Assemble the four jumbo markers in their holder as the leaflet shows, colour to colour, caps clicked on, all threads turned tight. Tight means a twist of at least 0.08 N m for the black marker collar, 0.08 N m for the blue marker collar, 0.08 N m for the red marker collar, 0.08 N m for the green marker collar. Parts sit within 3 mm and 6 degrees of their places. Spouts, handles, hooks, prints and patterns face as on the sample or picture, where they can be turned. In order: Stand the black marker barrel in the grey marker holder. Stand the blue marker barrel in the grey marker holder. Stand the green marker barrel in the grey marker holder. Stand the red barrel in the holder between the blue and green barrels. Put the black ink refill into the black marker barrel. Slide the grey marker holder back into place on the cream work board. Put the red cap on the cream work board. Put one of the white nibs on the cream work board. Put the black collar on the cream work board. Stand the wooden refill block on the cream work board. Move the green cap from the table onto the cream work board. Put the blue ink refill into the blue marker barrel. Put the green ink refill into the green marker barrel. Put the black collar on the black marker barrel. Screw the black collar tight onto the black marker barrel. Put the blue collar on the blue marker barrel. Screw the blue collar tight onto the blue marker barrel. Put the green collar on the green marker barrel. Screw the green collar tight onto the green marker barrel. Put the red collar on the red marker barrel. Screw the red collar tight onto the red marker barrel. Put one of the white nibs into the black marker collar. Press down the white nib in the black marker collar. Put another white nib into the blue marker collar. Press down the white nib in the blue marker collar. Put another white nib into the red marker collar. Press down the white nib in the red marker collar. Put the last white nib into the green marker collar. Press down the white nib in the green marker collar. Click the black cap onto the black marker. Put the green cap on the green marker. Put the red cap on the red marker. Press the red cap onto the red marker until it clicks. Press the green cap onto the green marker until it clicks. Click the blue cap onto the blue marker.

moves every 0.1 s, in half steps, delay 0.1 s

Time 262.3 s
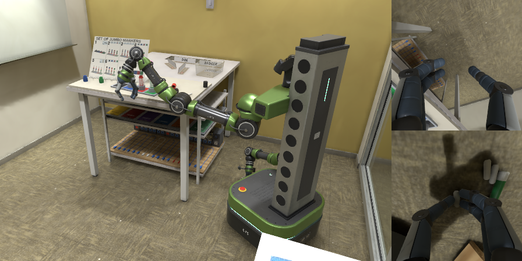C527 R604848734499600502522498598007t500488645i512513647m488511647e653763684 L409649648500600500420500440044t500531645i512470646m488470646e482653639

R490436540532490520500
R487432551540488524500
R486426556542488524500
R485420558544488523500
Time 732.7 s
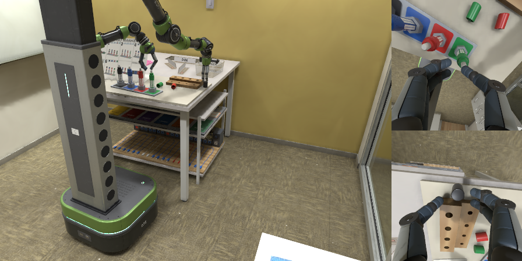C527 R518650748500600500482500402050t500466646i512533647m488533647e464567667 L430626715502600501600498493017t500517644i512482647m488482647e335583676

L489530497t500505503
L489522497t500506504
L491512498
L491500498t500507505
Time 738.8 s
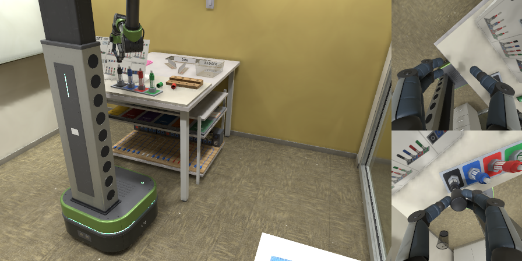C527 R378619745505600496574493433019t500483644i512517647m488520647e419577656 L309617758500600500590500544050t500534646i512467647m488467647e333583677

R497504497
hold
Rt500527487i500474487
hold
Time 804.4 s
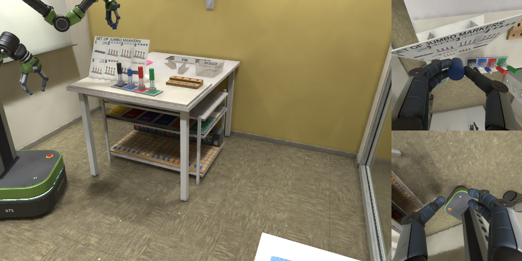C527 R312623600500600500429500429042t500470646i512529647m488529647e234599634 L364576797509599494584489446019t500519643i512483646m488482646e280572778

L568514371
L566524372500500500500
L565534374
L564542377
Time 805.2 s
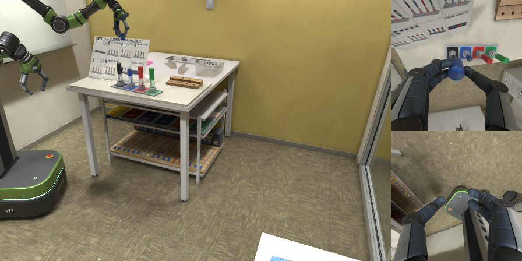C527 R312623600500600500429500429042t500470646i512529647m488529647e234599634 L385587756508600495584491446019t500519643i512484646m488482646e289571758

L552588401
L548598410
L538608427500500500500
L527612447
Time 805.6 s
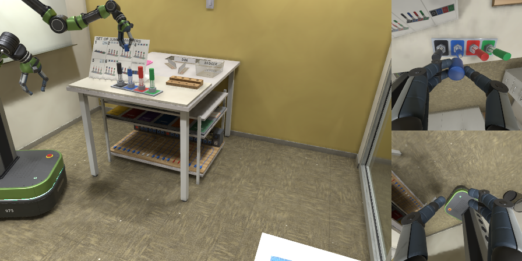C527 R312623600500600500429500429042t500470646i512529647m488529647e234599634 L394602739507600496584492446019t500519643i512484646m488482646e291569749

L512600474
L501580496
L495550505
hold
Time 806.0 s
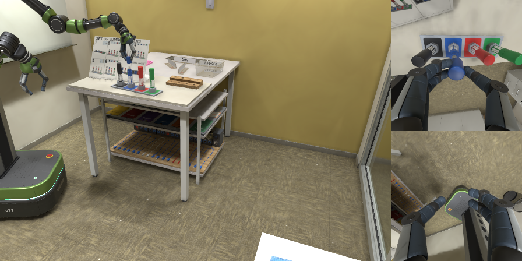C527 R312623600500600500429500429042t500470646i512529647m488529647e234599634 L397618735506600496584493446019t500519643i512484646m488482646e292569746

hold
hold
hold
hold
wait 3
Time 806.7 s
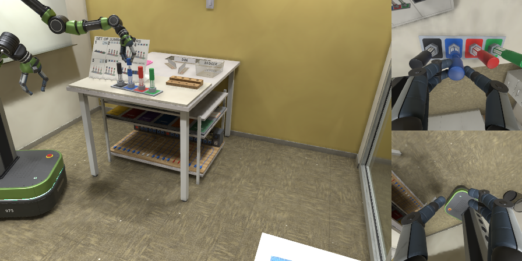C527 R312623600500600500429500429042t500470646i512529647m488529647e234599634 L396620735507600496584492446019t500519643i512484646m488482646e291570747

L497498503
hold
Lt500475490i500523489m500525488
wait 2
L501500496504500507500
L502502493505500511500
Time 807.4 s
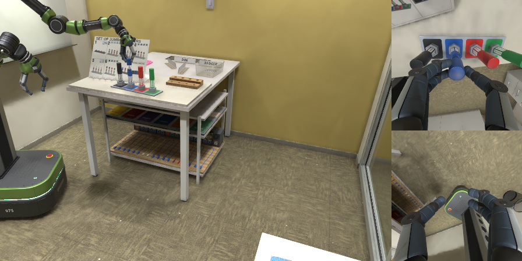C527 R312623600500600500429500429042t500470646i512529647m488529647e234599634 L396620735507600496584492446020t500520644i512484646m488483646e291570747

L502504493505502511500
L499510496
L498520499
L496530501
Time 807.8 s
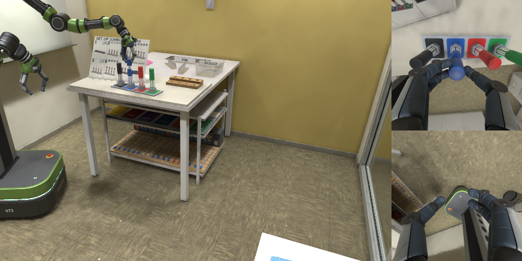C527 R312623600500600500429500429042t500470646i512529647m488529647e234599634 L397621734501600499584498445020t500520644i512484646m488483646e294566746

L496534501
L496534501
L498530501
L498524501
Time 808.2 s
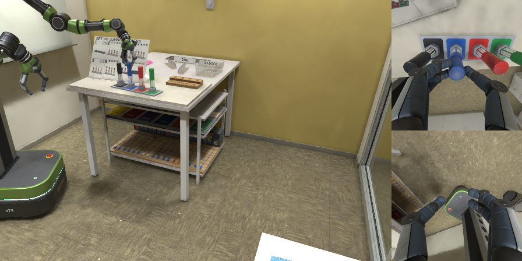C527 R312623600500600500429500429042t500470646i512529647m488529647e234599634 L396626734501600499584499445020t500520644i512484646m488483646e295566746

L496522501
L494522502
L492526502
L490532503
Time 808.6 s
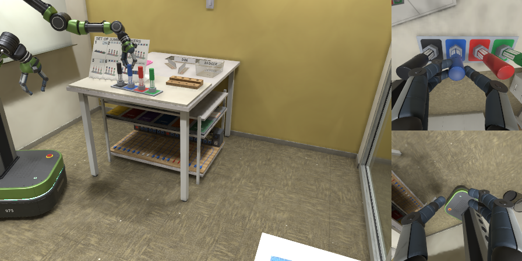C527 R312623600500600500429500429042t500470646i512529647m488529647e234599634 L397629734501600499584498445019t500520644i512484645m488483646e295565746

L490532503
L492528502t500472486i500521491m500522491
L494516502
L494506502
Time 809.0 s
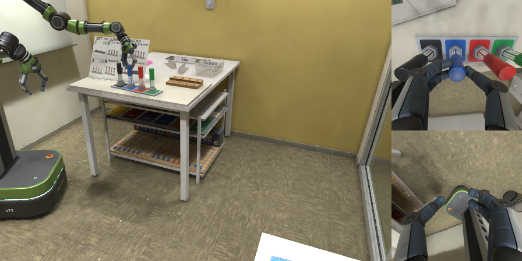C527 R312623600500600500429500429042t500470646i512529647m488529647e234599634 L397630734502600499584497445019t500520644i512485645m488483645e295565746

L496494499
L496486499
L496486499
hold
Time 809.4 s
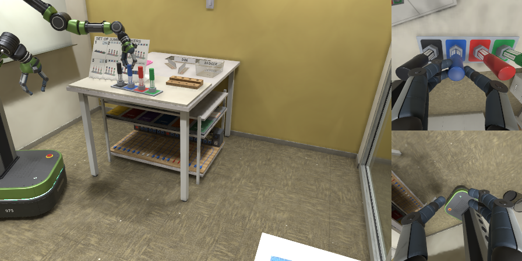C527 R313623600500600500429500429042t500470646i512529647m488529647e235599634 L397630734501600499584499445019t500519643i512484646m488482646e295565746

hold
hold
L498496501
hold
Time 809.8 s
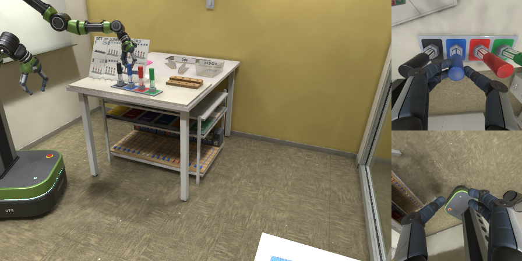C527 R312623600500600500429500429042t500470646i512529647m488529647e234599634 L396628734501600499584498445019t500519643i512484646m488482646e295566746

L499500502
L499506502
L498508501500498500500
L498506501
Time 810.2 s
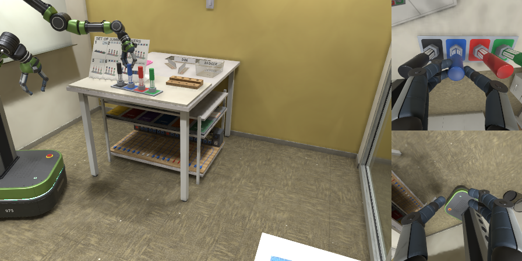C527 R312623600500600500429500429042t500470646i512529647m488529647e234599634 L397629734501600499584499445019t500519643i512484646m488482646e295565746

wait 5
L496500501
hold
Lt500474488m500524490
hold
hold
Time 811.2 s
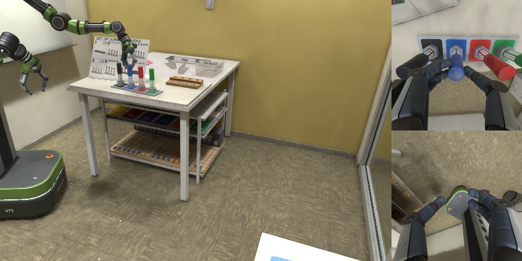C527 R312623600500600500429500429042t500470646i512529647m488529647e234599634 L397630734501600499584499446021t500520644i512483646m488482646e295565746

Lt500486495i500512496m500512496
Lt500499500i500501500m500501500
Lt500501500i500499500m500499500
Lt500502500i500497500m500497500
Lt500503500i500497500m500496500
Lt500509500i500489500m500490500
Lt500514501i500484500m500487500
L498498501t500510501i500488500
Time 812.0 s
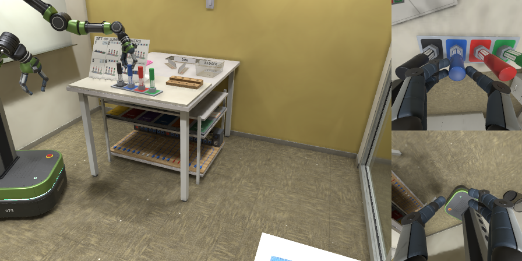C527 R312623600500600500429500429042t500470646i512529647m488529647e234599634 L397630734501600499584499446034t500527644i512477646m488475646e295565746

Lt500505501m500494500
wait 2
L498496501
L498486501
L496470501
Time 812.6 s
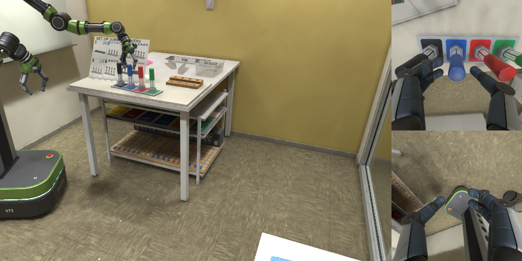C527 R312623600500600500429500429042t500470646i512529647m488529647e234599634 L397630734501600499584499446050t500534645i512467646m488467646e295565746

L496452501
L496436499500502500500
L491420488500504500500
L481406468500508500500
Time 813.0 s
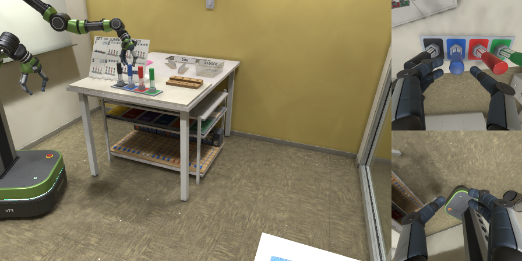C527 R312623600500600500429500429042t500470646i512529647m488529647e234599634 L397624734501600499584499446050t500534645i512467646m488467646e294566746

L465406441502510499500
L449418414502512501500
L440440396502514501500
L436458389501514502500
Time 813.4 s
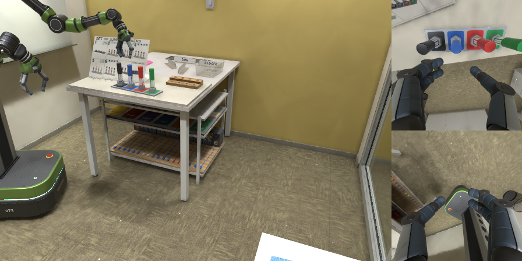C527 R312623600500600500429500429042t500470646i512529647m488529647e234599634 L392609727501600500581499442050t500534645i512467646m488467646e292569742

L441474400501512502500
L452484418501510502500
L466492443
hold
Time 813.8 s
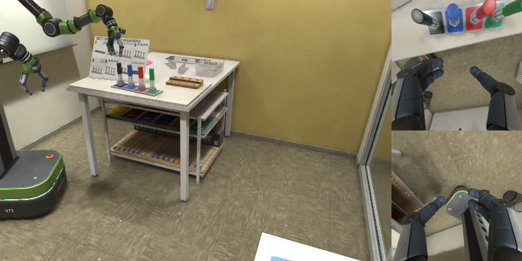C527 R312623600500600500429500429042t500470646i512529647m488529647e234599634 L383604710501600500577500436050t500534645i512467646m488467646e287573735

L491498488
hold
hold
hold
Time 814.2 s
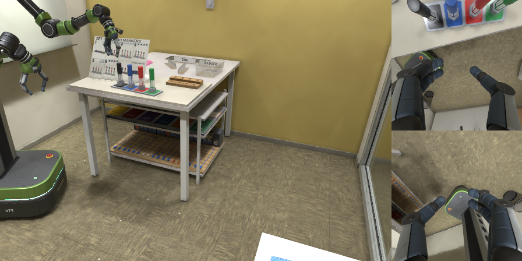C527 R312623600500600500429500429042t500470646i512529647m488529647e234599634 L380603706500600501576500435050t500534645i512467646m488467646e286574733

hold
hold
hold
hold
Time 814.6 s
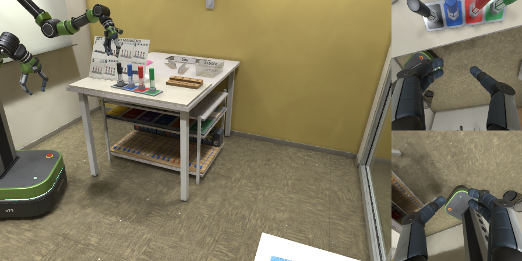C527 R312623600500600500429500429042t500470646i512529647m488529647e234599634 L380603706500600500576500435050t500534645i512467646m488467646e286573733

hold
hold
hold
hold
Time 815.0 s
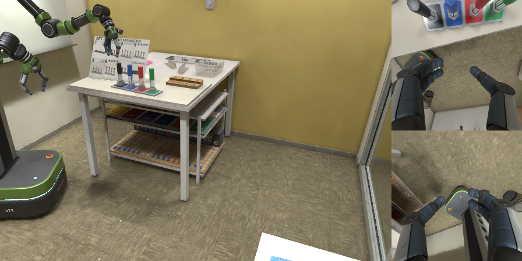C527 R312623600500600500429500429042t500470646i512529647m488529647e234599634 L380603706500600500576500435050t500534645i512467646m488467646e286573733

done
